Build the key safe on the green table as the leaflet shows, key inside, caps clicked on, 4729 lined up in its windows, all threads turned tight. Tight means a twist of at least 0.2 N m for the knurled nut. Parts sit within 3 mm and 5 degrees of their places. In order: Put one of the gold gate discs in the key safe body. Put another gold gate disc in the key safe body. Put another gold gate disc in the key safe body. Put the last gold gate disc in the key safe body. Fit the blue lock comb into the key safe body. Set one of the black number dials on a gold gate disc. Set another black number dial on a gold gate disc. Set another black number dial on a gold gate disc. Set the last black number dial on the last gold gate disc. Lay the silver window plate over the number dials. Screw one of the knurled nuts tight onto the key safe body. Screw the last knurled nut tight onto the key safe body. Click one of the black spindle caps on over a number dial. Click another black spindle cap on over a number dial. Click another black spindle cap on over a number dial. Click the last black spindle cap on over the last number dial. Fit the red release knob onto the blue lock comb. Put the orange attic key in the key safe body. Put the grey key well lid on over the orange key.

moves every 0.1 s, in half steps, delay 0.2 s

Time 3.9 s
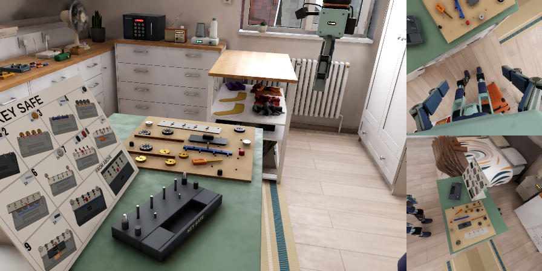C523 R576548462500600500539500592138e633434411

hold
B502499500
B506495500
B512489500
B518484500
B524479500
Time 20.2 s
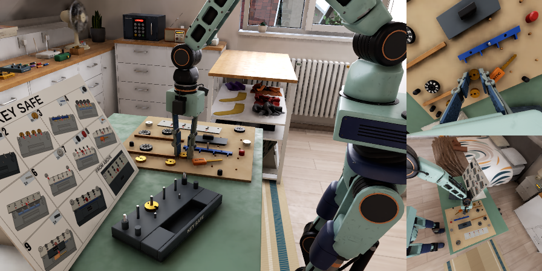C523 R489607478500600500592500460028e541468461

hold
R500470500
R499438498
R498416489
R495414479502494499500
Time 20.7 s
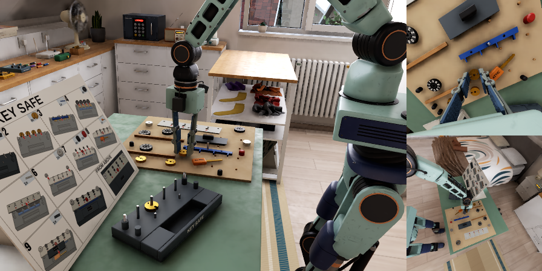C523 R489603478499600500592500460028e542466461

R491434462501468497500
R487464449501438497500
R482486435502422499500
R481496426500422500500
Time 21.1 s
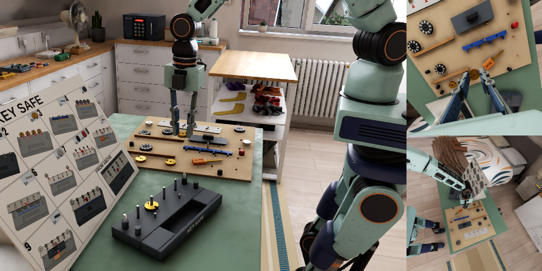C523 R488587472500600500597500476028e550457459

R481498419500422500500
R478500418497420499500
R479502420497422499500
R480500421500422500500
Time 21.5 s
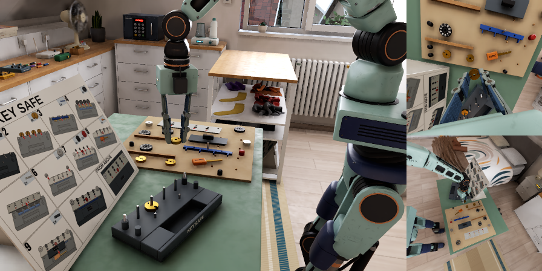C523 R483586455500600500594500535028e550458456

R480498421500422500500
R480500417500422500500
R479502420498422501500
R480500421498422501500
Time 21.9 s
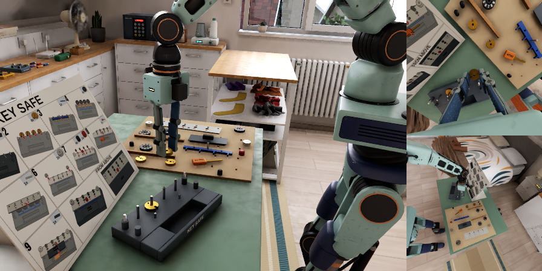C523 R479586438501600500558499582028e547462453

R479498420500422500500
R479500420500422500500
R481502419500420500500
R481500419500420500500
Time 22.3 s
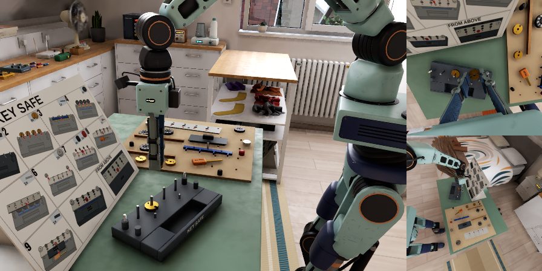C523 R475586421501600501503499600028e543467450

R479500420498422501500
R480504424498426501500
R484516441500442500500
R491528458500460500500
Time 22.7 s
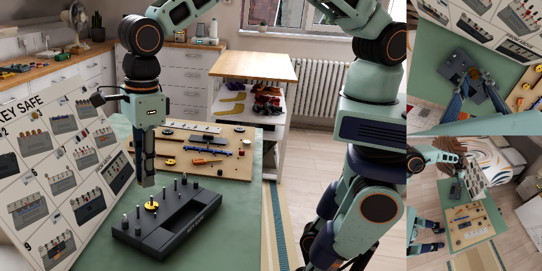C523 R470586403500600501446500584028e539477445

R495528479498480501500
R498520494498494501500
R500510500
hold
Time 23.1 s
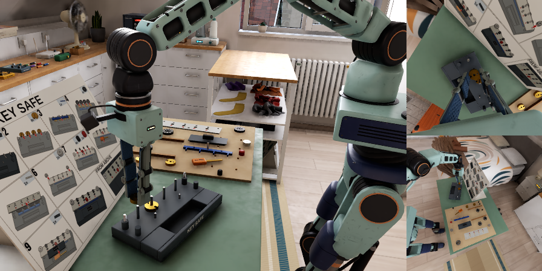C523 R469591395500600501426500568028e536486440

hold
hold
R500506500
R500514500
R500518500
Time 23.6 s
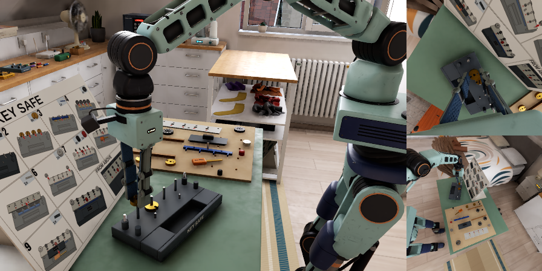C523 R469592395500600500426500568028e535486440

R500512500
R500506500
hold
hold
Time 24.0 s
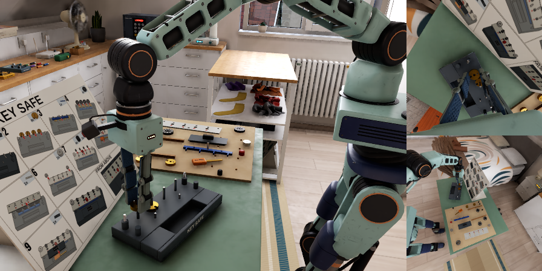C523 R469595395500600500427500568028e535488440

hold
R500514500
R500528500
R500534500
R499528498
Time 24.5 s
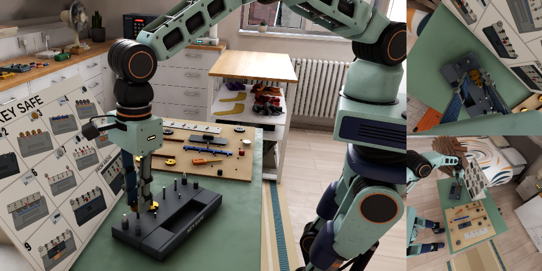C523 R469596395500600500427500568028e535489440

R500516500
hold
hold
R500502500500500500510
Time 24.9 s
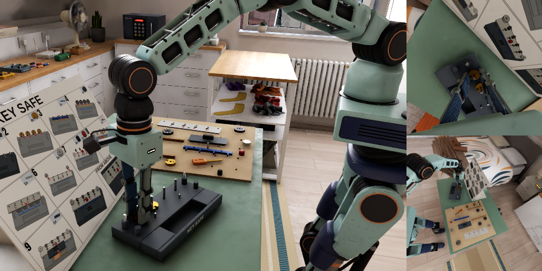C523 R469602395500600500427500568028e534492439

R500502500500500500508
hold
hold
hold
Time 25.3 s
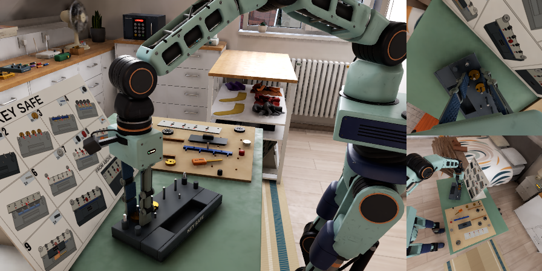C523 R469602395500600500427500568039e534492439

hold
R500472500
R502442506
R501424533
R500426568502502499500
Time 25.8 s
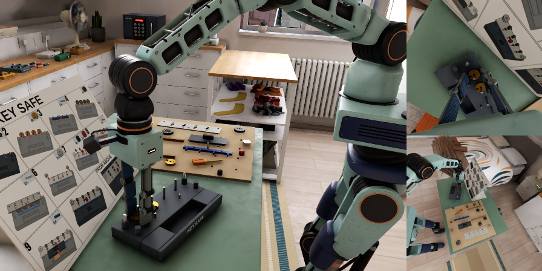C523 R469600395500600500427500568036e534491439

R499452602502504499500
R502482620499504498503
R502500627499504498500
R501500630500504500500
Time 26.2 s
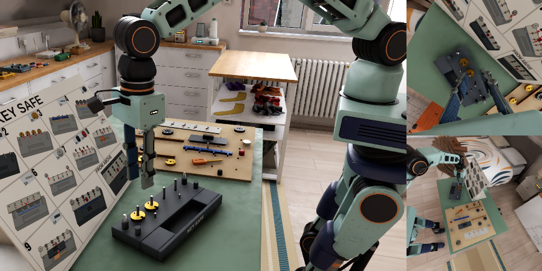C523 R469586409500600501427499569036e537477448

R503500629502504499500
R500500628502506499500
R488500624
R476502621500504500500
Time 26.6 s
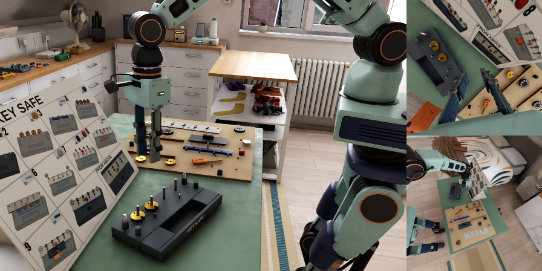C523 R469586436500600500430500571039e539470464

R456514605500506500500
R442530585
R456546549502502499500
R481552518
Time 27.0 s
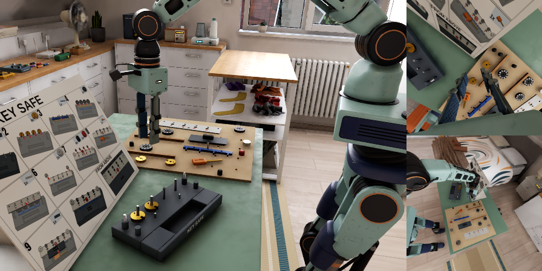C523 R464587462500600500432500574039e538472476

R495540503
R499524498
R499512498
hold
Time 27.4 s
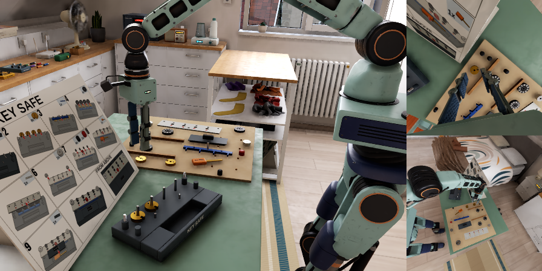C523 R458596468501600500433500574039e532482479

hold
hold
R504518502
R505534504500498500500
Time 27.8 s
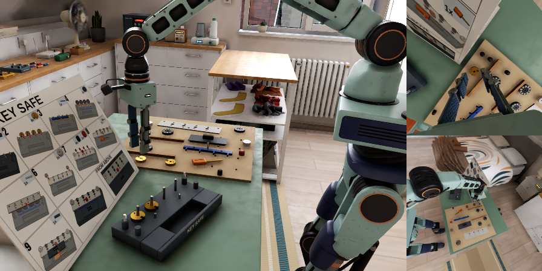C523 R457598468500600500433500574039e532482478

R505538504
R501530502
R502520499
R499514498
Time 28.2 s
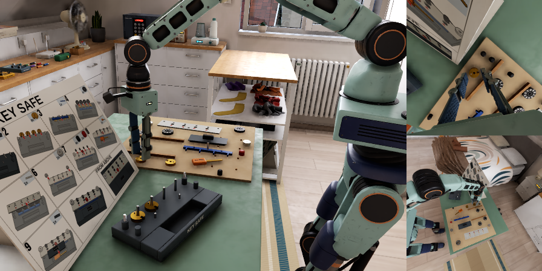C523 R458604469500600500432500574039e531485479

hold
R500502500
hold
hold
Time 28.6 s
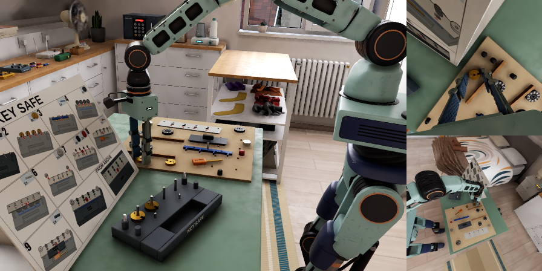C523 R458607469500600500432500574039e530487478

R500500500500500500480
hold
hold
hold
hold
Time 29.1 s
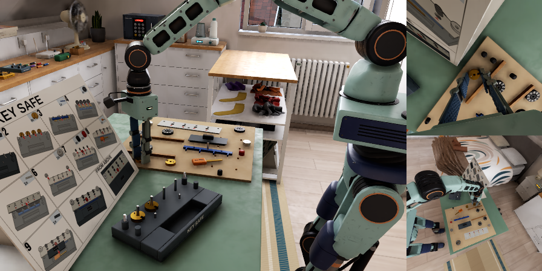C523 R458607469500600500432500574029e530487478

hold
hold
hold
R500472500
R502442499
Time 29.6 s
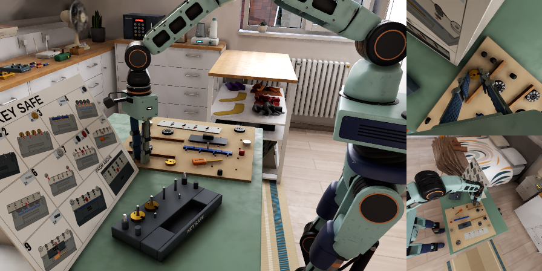C523 R458607469500600500432500574028e530487478

R505420494
R508418487499504498500
R511438480499524498500
R515464475500546500500
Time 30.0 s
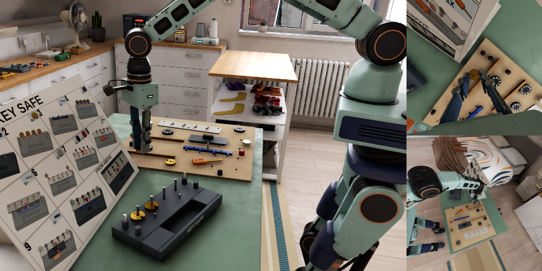C523 R459596468500600500432499574028e533480478

R517482472500562500500
R519486468500572500500
R521492464500574500500
R523498460500576500500
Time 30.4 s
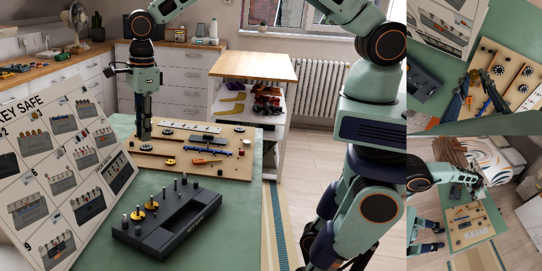C523 R462587463500600500457500590028e537472474

R525500459500576500500
R527500458500576500500
R527498458500574500500
R524498457500574500500
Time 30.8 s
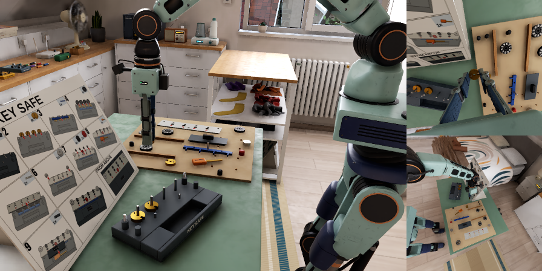C523 R467586455500600500513500599028e540468465

R524500457499576498500
R525500459499576498500
R527500458500576500500
R527500458500576500500
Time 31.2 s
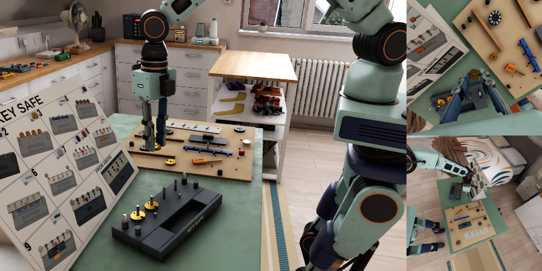C523 R472586446500600500564500577028e543465456

R527500458500576500500
R525500459500576500500
R524500457500576500500
R526500456500576500500
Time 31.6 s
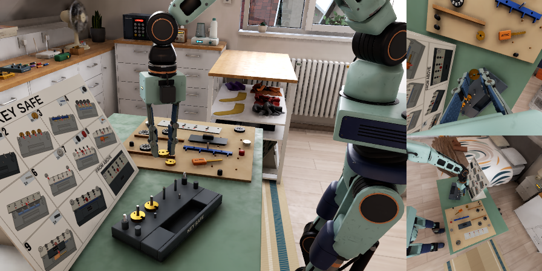C523 R477586438501600500593500536028e548463447

R525502459500576500500
R523506463500572500500
R518516473500554500500
R511524480500532500500
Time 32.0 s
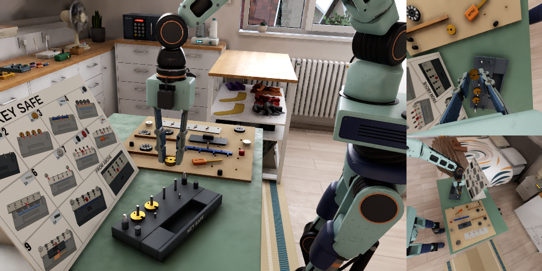C523 R484586428500600499596500473028e553462437

R505526489500514500500
R502520496500504500500
hold
R501502502
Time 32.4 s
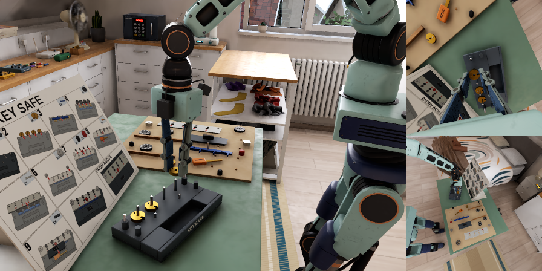C523 R486590423500600500585500447028e554465432

hold
hold
R498508501
R497516502
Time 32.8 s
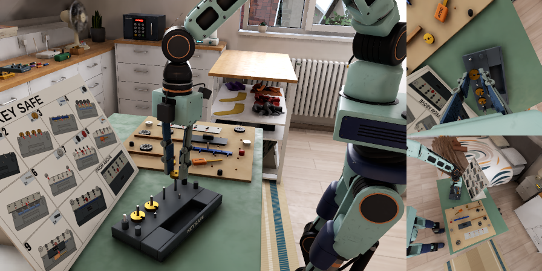C523 R487592423500600499585500447028e553465432

R498518501
R500514500
hold
R500502500
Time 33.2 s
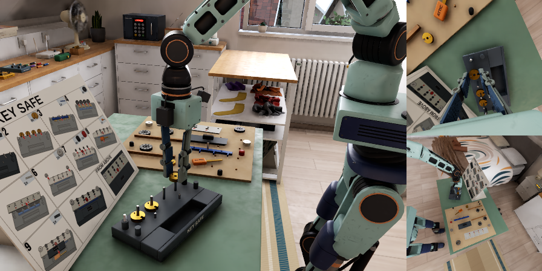C523 R486594423500600500585500447028e552467432

hold
hold
R500514500
R500526500
R500532500
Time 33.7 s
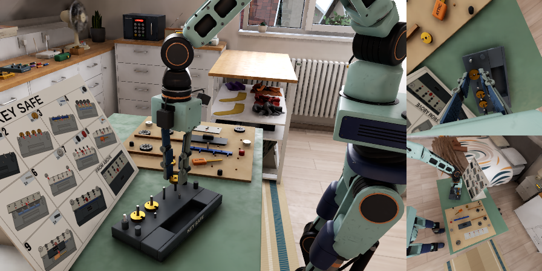C523 R486595423500600499585500447028e552467432

R500530500
R500518500
hold
R500502500
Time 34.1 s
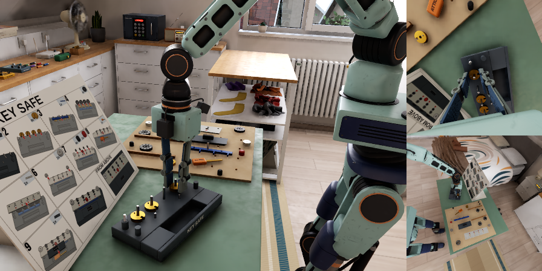C523 R486601423500600500585499447028e549471431

hold
R500502500500500500510
R500502500500500500508
hold
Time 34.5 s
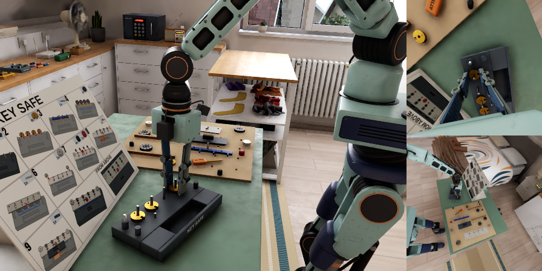C523 R486602423500600499585500447028e549471431

hold
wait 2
R500476500
R499450506
R495428525500498500500
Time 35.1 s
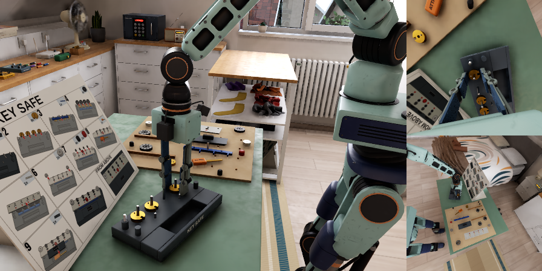C523 R486602423500600499585500447036e549471431

R493424551500496500503
R488450581500492500500
R483480606502490499500
R481498617502488499500
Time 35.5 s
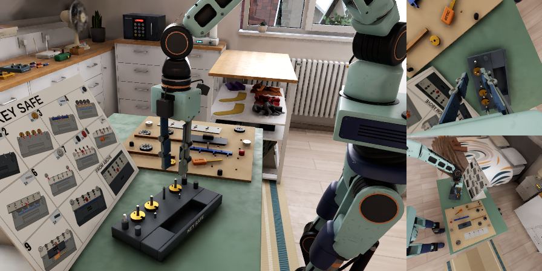C523 R485589429500600499586500448037e553463435

R481504614500488500500
R485520602500490500500
R485538585502490499500
R491548550
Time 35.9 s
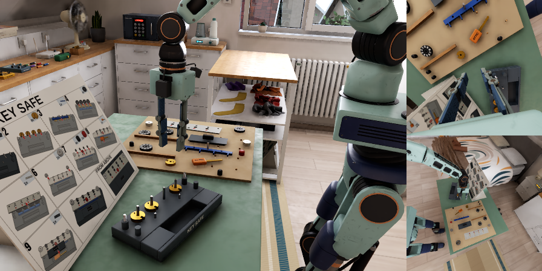C523 R481586452500600500590500456039e550461447

R496544522
R499532506
R500520500
hold
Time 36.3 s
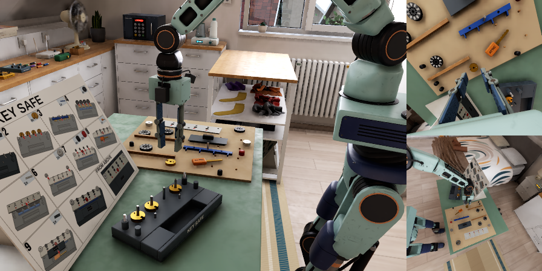C523 R479594464501600500592499460039e543466453

R500502500
hold
hold
R501518502498502501500
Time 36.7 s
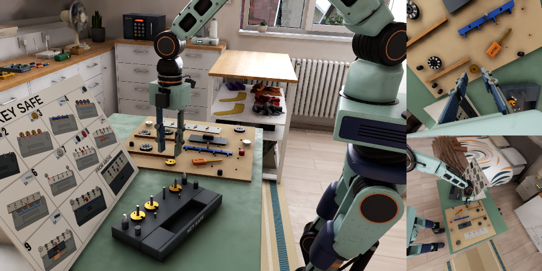C523 R479598465500600500592500460039e542468453

R503534505
R503538505500502500500
R501532502
R500522500
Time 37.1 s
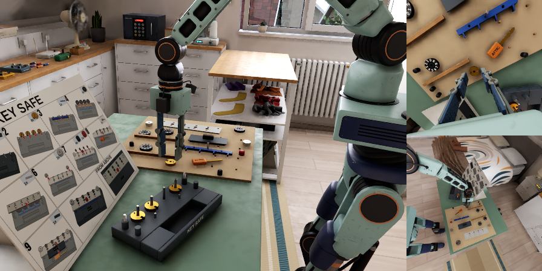C523 R480603466500600500591500459039e541469454

R501514502
R500506500
hold
hold
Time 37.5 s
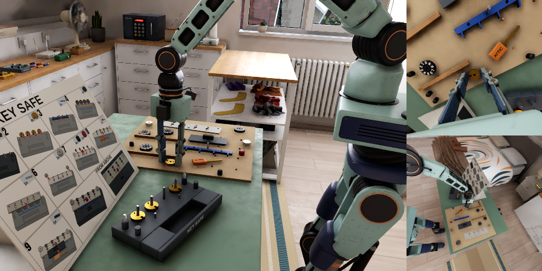C523 R480607466500600500591500458039e539472454

hold
R500500500500502500480
hold
R500500500500500500500
hold
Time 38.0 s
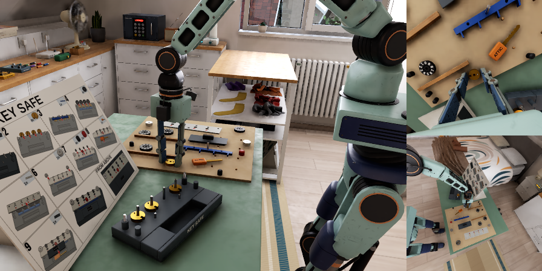C523 R480607466500600500591500458034e539473454

hold
hold
hold
hold
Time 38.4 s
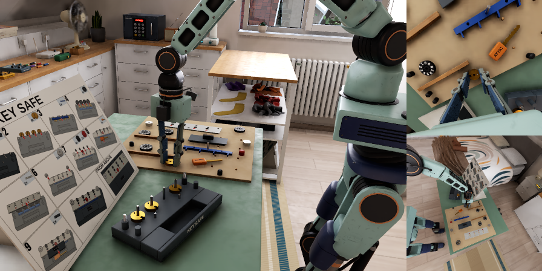C523 R480607466500600500591500458028e539473454

R500468500
R499438498
R502418492
R502420484500496500500
R501440477499474498500
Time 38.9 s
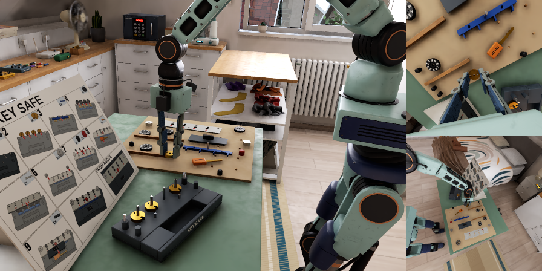C523 R480598465499600500591501458028e542468454

R501468473501448497500
R499484470502432499500
R500490464500424500500
R499494460500422500500
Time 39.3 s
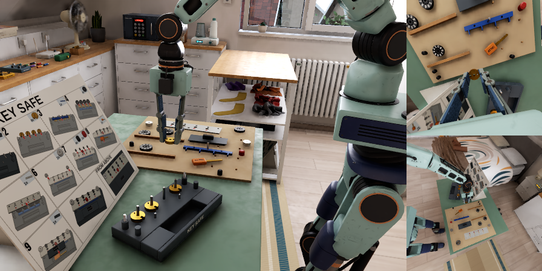C523 R480587460500600500599500483028e547461453

R500498457500422500500
R500500454499422498500
R500500454499424498500
R500500454500422500500
